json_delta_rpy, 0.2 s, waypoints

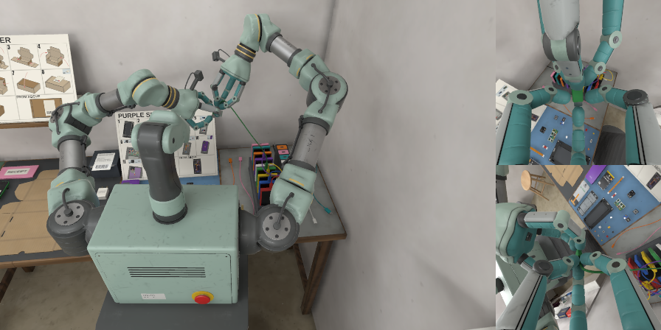R 456 -73 501, -31 46 -83, 27 -80 -54, 2, tips 0 -7 146, 11 6 146, -7 4 146. L 446 -57 468, 41 -70 -59, -60 -69 41, 20, tips 0 20 133, 17 -12 133, -12 -7 129. Base. Camera -402 -146 1002, 75 -1 -66, 0 -100 2

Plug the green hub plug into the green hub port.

{"right": {"position": {"x": 0.1, "y": -0.2, "z": 0.1}, "grip": 0.00, "thumb": {"thumb_x": 0.0, "thumb_y": 2.8, "thumb_z": -1.5}, "index": {"index_x": -3.8, "index_y": -2.1, "index_z": -2.2}, "middle": {"middle_x": 3.8, "middle_y": -2.9, "middle_z": -2.3}}, "left": {"position": {"x": 0.0, "y": 0.0, "z": -0.1}, "thumb": {"thumb_x": 0.0, "thumb_y": 0.2, "thumb_z": 0.1}, "index": {"index_x": -0.3, "index_y": 0.1, "index_z": -0.2}, "middle": {"middle_x": -0.4, "middle_y": -0.3, "middle_z": 0.2}}}
